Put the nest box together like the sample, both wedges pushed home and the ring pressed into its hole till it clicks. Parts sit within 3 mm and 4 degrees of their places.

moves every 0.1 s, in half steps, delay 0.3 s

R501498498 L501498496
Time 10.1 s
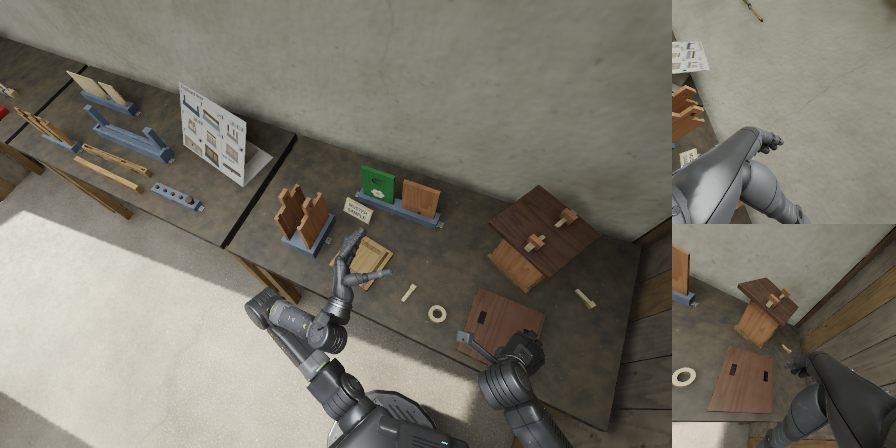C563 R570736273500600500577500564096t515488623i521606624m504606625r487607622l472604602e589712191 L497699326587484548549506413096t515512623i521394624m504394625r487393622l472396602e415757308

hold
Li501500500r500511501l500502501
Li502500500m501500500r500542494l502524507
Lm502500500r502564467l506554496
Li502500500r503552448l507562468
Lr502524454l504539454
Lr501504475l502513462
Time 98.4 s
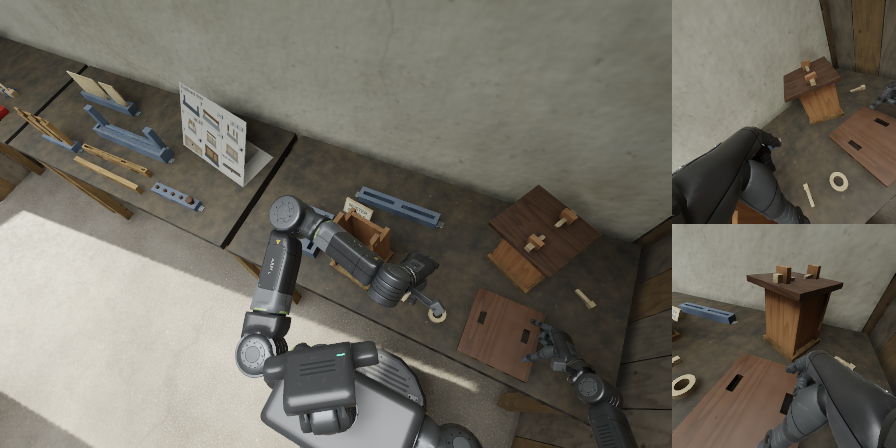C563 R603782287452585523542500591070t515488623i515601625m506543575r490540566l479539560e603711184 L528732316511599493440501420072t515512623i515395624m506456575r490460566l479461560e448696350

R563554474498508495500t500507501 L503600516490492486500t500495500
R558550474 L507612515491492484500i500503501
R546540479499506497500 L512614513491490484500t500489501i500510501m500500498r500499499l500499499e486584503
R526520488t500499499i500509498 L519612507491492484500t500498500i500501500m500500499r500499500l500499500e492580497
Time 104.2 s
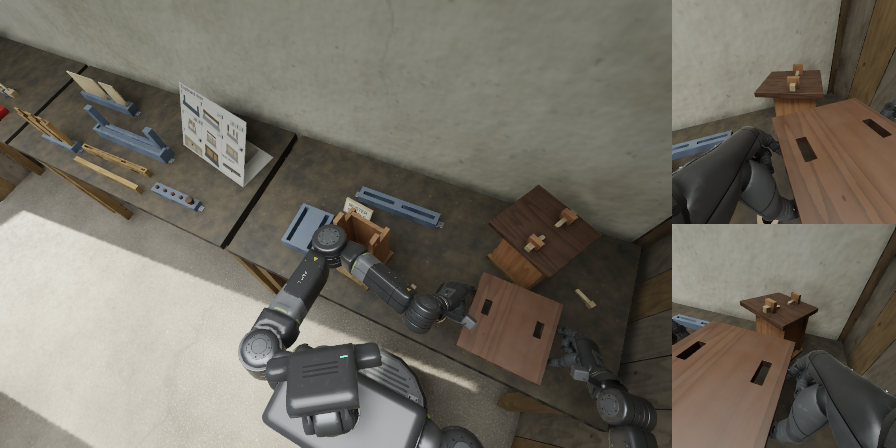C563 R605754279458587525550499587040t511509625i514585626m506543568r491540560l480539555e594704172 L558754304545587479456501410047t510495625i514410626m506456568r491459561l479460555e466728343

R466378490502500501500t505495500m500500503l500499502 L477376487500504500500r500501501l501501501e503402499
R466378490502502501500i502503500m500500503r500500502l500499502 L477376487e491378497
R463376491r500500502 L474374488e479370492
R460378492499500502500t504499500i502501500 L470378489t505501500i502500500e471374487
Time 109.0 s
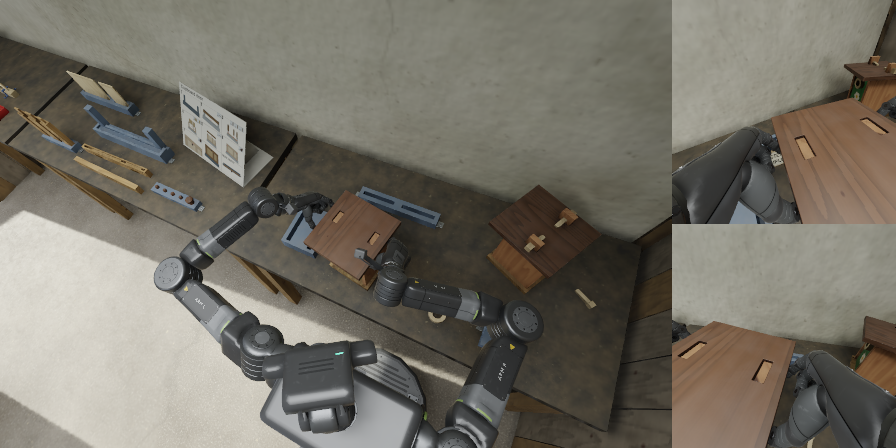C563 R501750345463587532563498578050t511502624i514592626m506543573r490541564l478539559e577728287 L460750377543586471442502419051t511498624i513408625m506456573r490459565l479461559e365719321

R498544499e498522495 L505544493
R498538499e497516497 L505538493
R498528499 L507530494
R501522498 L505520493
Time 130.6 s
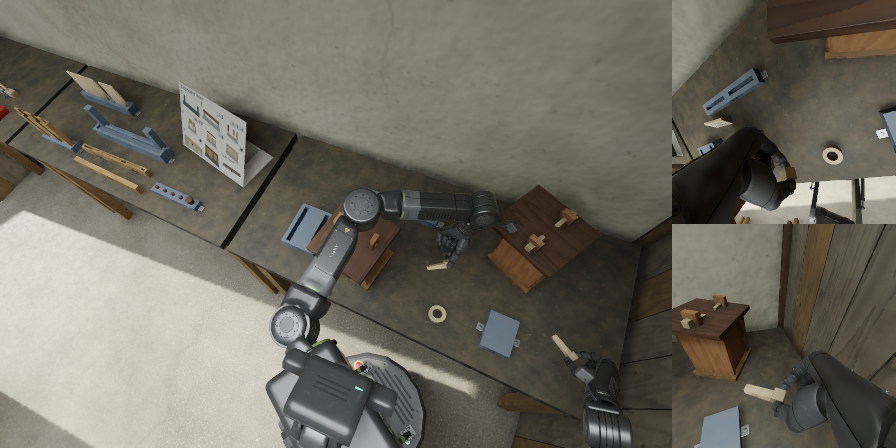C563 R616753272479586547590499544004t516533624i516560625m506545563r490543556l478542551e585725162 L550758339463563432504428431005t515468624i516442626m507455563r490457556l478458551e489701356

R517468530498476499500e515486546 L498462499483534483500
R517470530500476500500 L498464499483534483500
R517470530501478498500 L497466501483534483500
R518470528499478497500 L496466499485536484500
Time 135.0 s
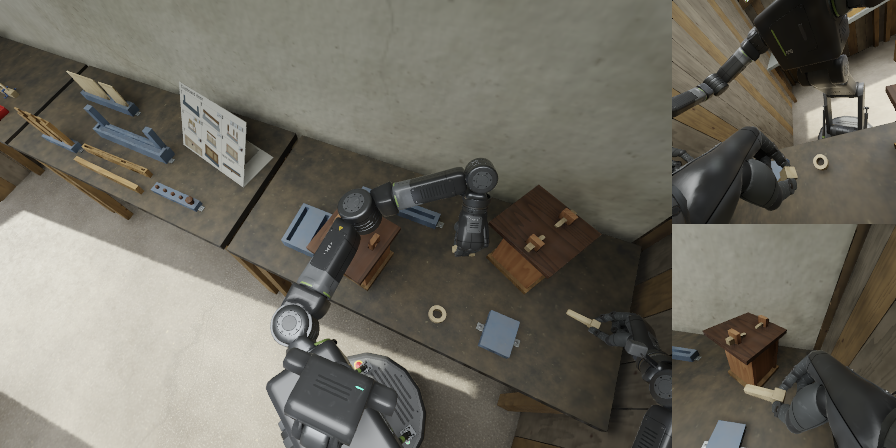C563 R626737288462587532562498578004t516533624i516560625m506545563r490543556l478542551e591719188 L553733339497600499512501599005t516469624i516442626m507455563r490457556l478458551e488707357

L506494489488532474500
L506494489489530472500
L508492490490528475500
L505494491493524478500
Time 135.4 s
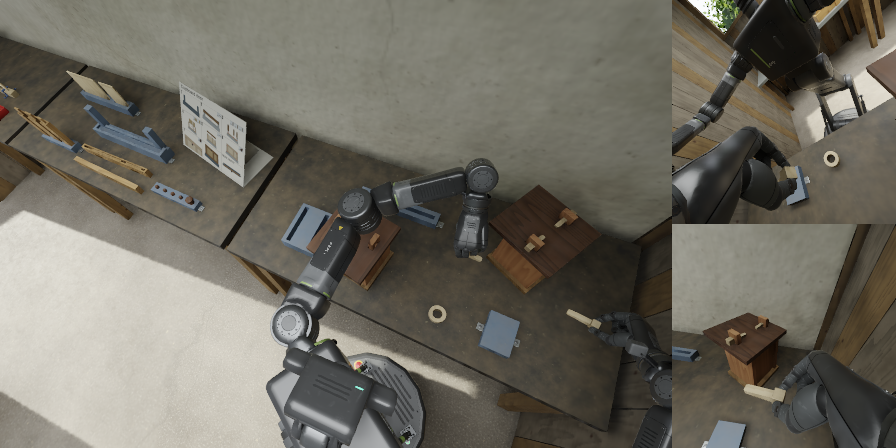C563 R626737288462587532562498578004t516533624i516560625m506545563r490543556l478542551e591719188 L555732337513599491534504594005t516469624i516442626m507455563r490457556l478458551e488706357

L505496493495518485500
L499496496497510490500
hold
hold
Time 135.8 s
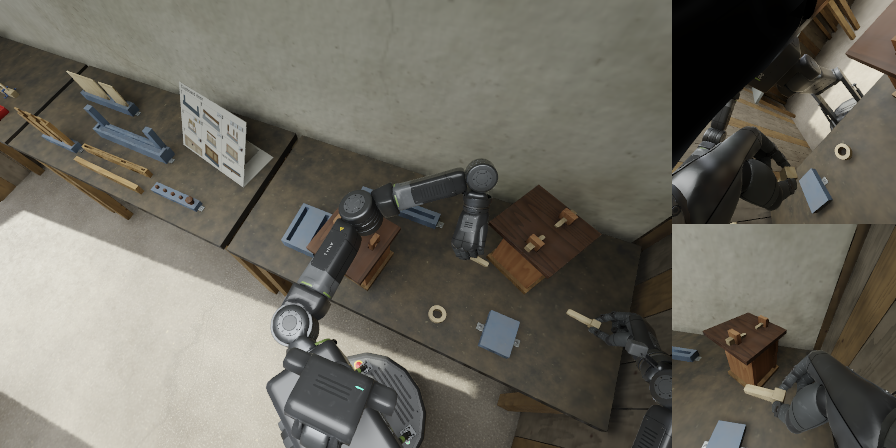C563 R626737288462587532562498578004t516533624i516560625m506545563r490543556l478542551e591719188 L558731335526595481552503585005t516469624i516442626m507455563r490457556l478458551e489708357

hold
hold
hold
R499498497
L496498499
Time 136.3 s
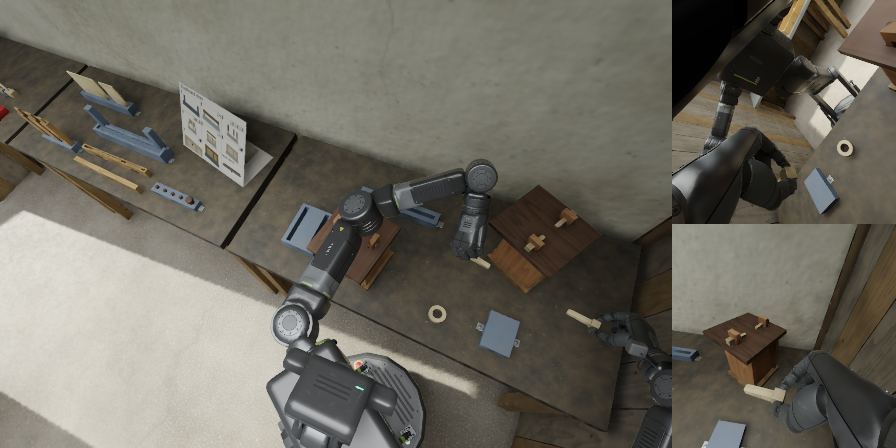C563 R626737288462587532562498578004t516533624i516560625m506545563r490543556l478542551e591719188 L558731334529593478556502583005t516469624i516442626m507455563r490457556l478458551e489709357

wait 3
B499502500
B496507500
R496496499 B491514500
B486522500
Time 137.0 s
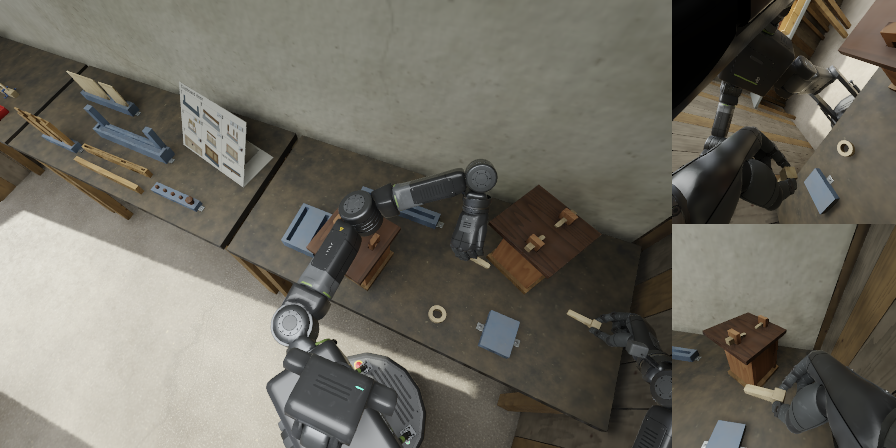C563 R626737287462587532562498578004t516533624i516560625m506545563r490543556l478542551e591719188 L558731334529593478556502583005t516469624i516442626m507455563r490457556l478458551e489709357

B481530500
B477537500
B473543500
B470549499
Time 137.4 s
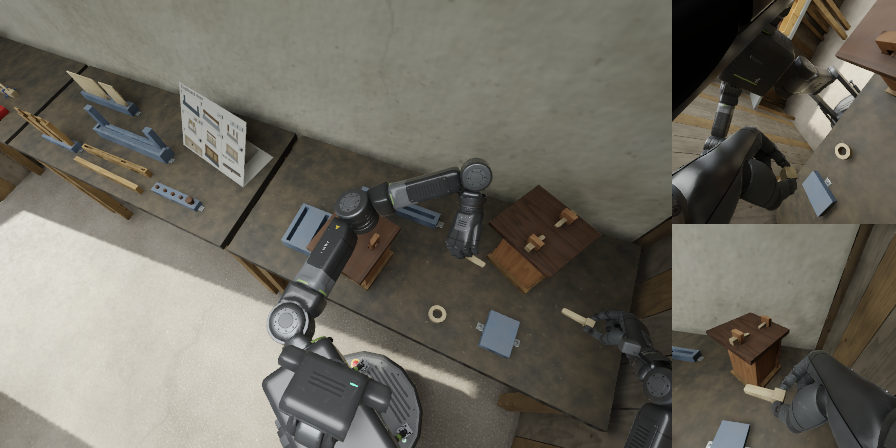C563 R622737289461586532562498578004t516533624i516560625m506545563r490543556l478542551e586719190 L554731336529593478556502583005t516469624i516442626m507455563r490457556l478458551e483709360

B467553499
B465557499
B463559500
B461562500
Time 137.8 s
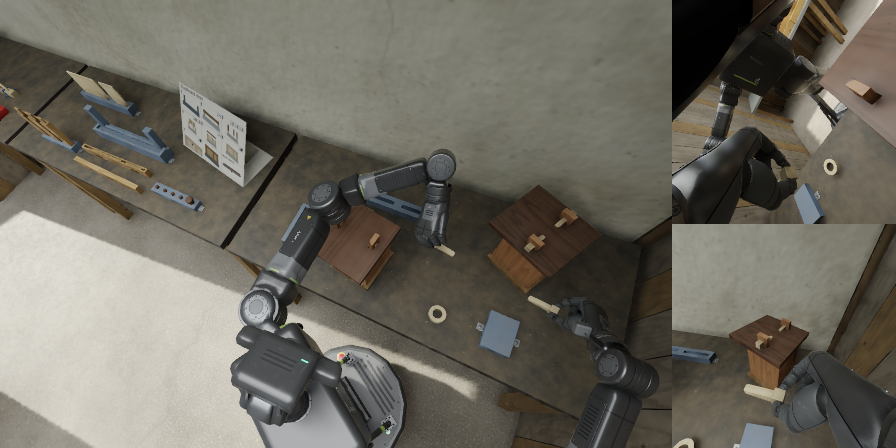C563 R602737298462587532562498578004t516533624i516560625m506545563r490543556l478542551e567719199 L534731345529593478556502583005t516469624i516442626m507455563r490457556l478458551e465709368

B460562500
B461563500
B462561500
B463560499
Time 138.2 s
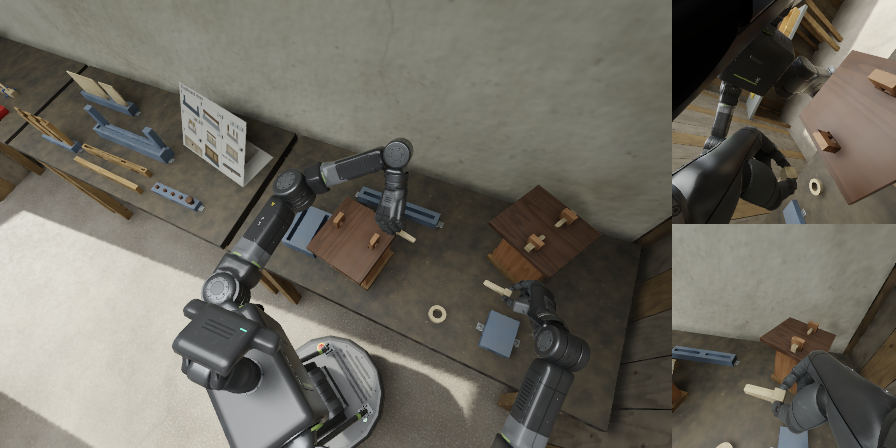C563 R577737310462587532562498578004t516533624i516560625m506545563r490543556l478542551e541719211 L509731357529593478556502583005t516469624i516442626m507455563r490457556l478458551e439709380

B464557499
B467553499
B470548500
B474542500
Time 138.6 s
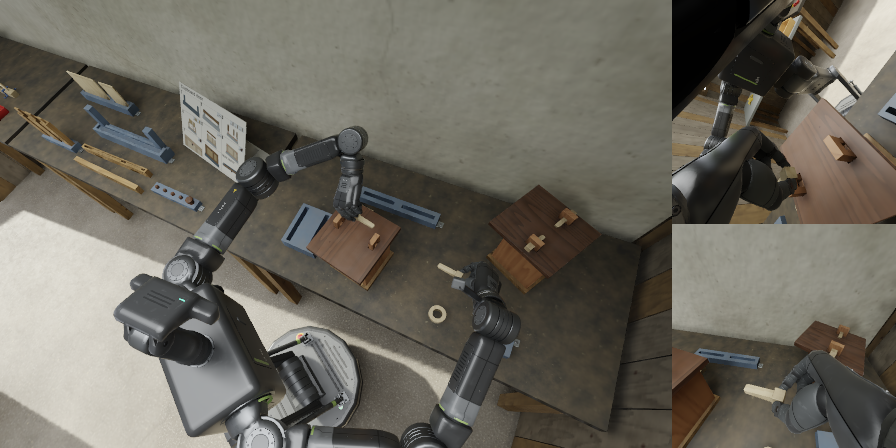C563 R549737323462587532562498578004t516533624i516560625m506545563r490543556l478542551e514719223 L481731370529593478556502583005t516469624i516442626m507455563r490457556l478458551e412709392

B478536500
B482529500
B486522500
Lt504468486i507533481 B491514500
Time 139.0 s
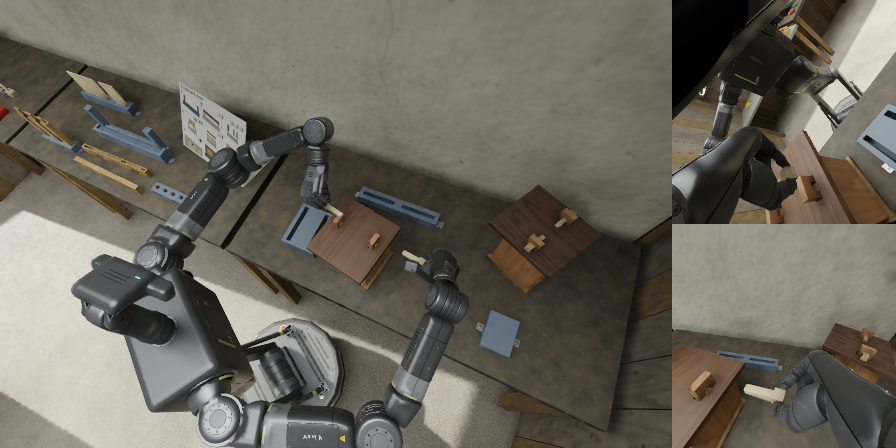C563 R527737333462587532562498578004t516533624i516560625m506545563r490543556l478542551e492719233 L459731380529593478556502583005t516469624i516442626m507455563r490457556l478458551e391709402

B496506500
hold
Rt505530486
hold
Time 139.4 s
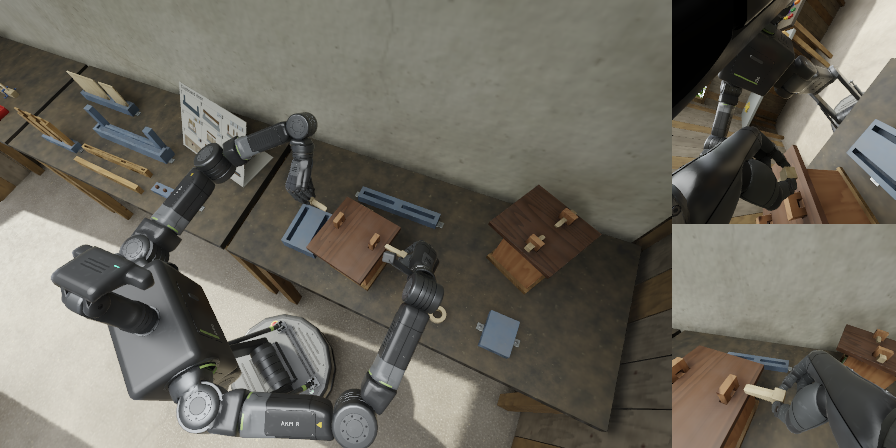C563 R517737337462587532562498578004t516533624i516560625m506545563r490543556l478542551e482719238 L449731385529593478556502583005t516469624i516442626m507455563r490457556l478458551e381709407

R494496500
hold
hold
hold
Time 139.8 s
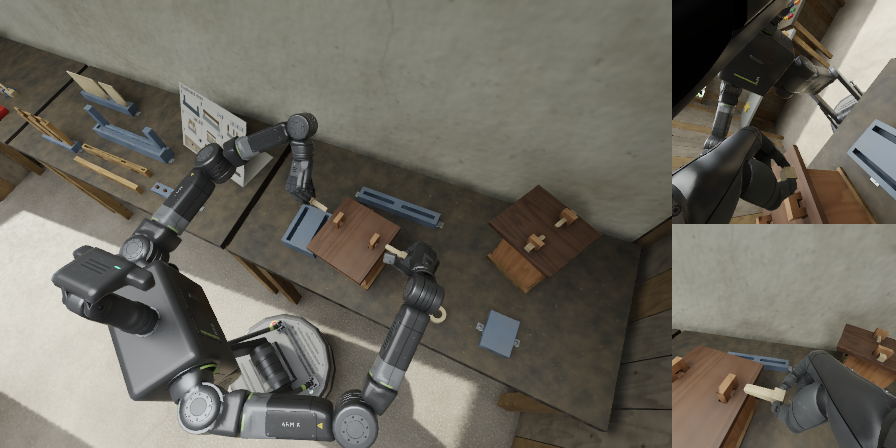C563 R518737337462586532562498578004t516533624i516560625m506545563r490543556l478542551e482719238 L450731384529593478556502583005t516469624i516443625m507455563r490457556l478458551e380709407

hold
hold
R494512504502498501500 L501518503500502500500
R492526510 L504540508
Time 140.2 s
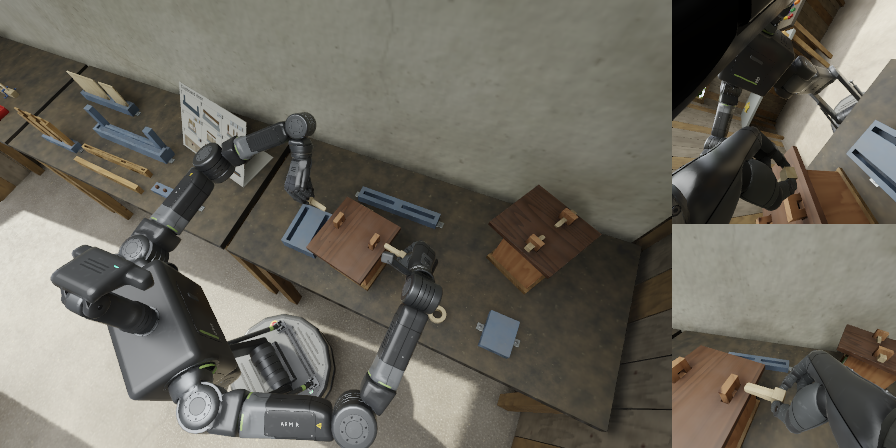C563 R517737337462587532562498578004t517533624i516560625m506545563r490543556l478542551e482719238 L449731384529593478556502583005t516469624i516443625m507455563r490457556l478458551e380709407

R490538516503496499500 L506558513500504500500
R489542517503494499500 L507560515500504500500
R490538516504494499500 L508556514500504500500
R491532512 L507548511500504500500
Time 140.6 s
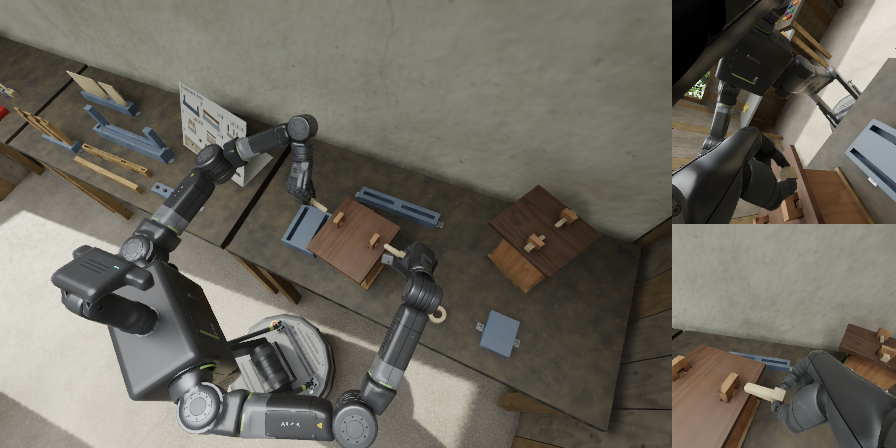C563 R516739338461586533562498579004t517533624i516560625m506545563r490543556l478542551e481721238 L450735385529593478557502582005t516469624i516443625m507455563r490457556l478458551e380711407

R493516506502498501500 L502528505
R496506501
hold
hold
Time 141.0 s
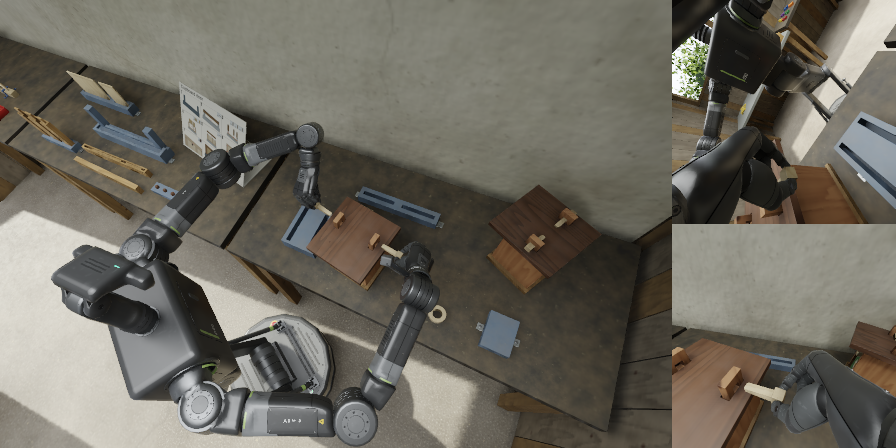C563 R515747341460586533559496581004t517533624i516560625m506545563r490543556l478542551e481725240 L452746388528593477559502581005t516469624i516443625m507455563r490457556l478458551e382716406

hold
R492504505 L505504493
R486512510500498500500 L513510488
R481514512t503530487i506469484 L517512483502498501500
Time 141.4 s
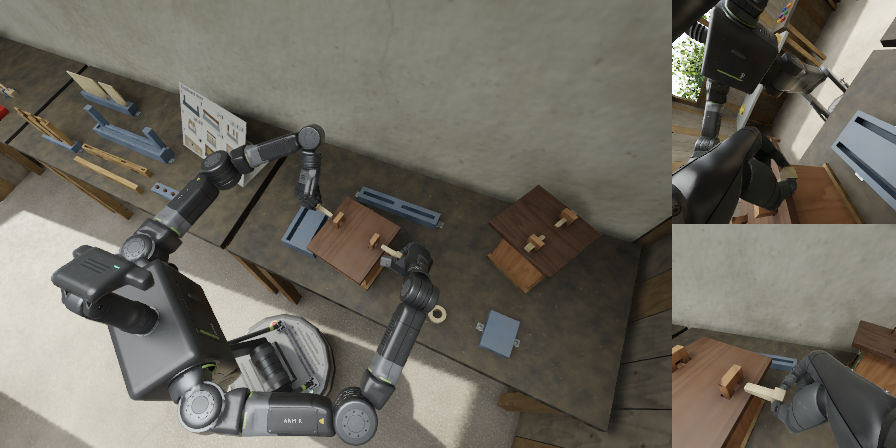C563 R515748341460585533559496581004t517533624i516560625m506545563r490543556l478542551e481726240 L452747388528593477559502580005t516469624i516443625m507455563r490457556l478458551e382717406

R481508510 L514508484e514498490
R481504512 L512504485e516494491
R481502510 L511500487
R481500510 L513498488
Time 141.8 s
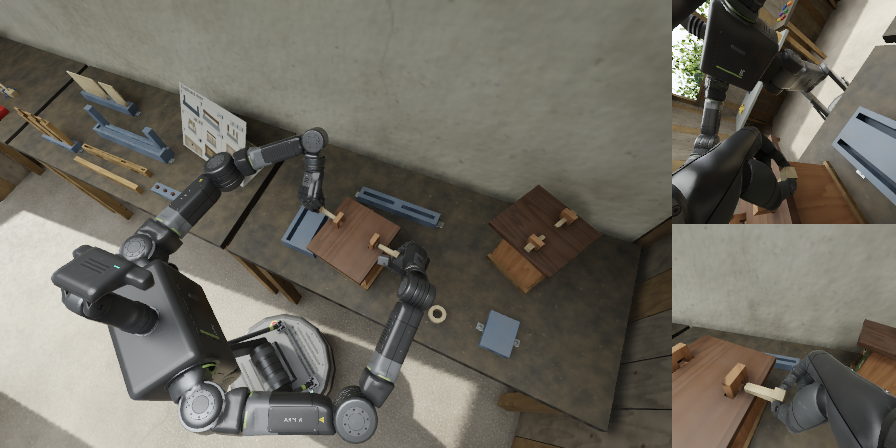C563 R513750343460585533558496581004t517533624i516560625m506545563r490543556l478542551e481727241 L454749386528593478559502581005t516469624i516443625m507455563r490457556l478458551e384717405

R484500509 L512500490
R486498510 L512500490
R484498509 L510498489
R484498509 L511498487
